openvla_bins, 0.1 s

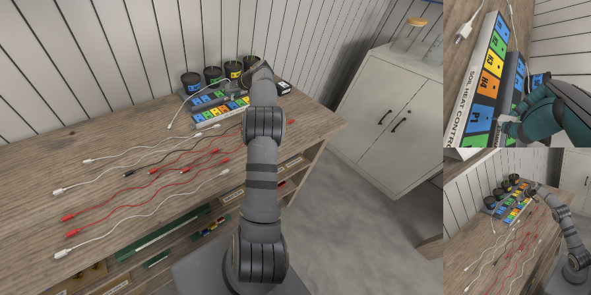R 45 -223 851, 9 15 98, -99 -13 11, 2, tips 14 28 104, 13 48 106, 5 38 52. Base. Head -30 49. Camera 571, 0 -66 -75

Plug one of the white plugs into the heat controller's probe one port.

128 128 128 128 128 128 0 128 128 128 128 129 129 128 128 128 128 128 128 128 128
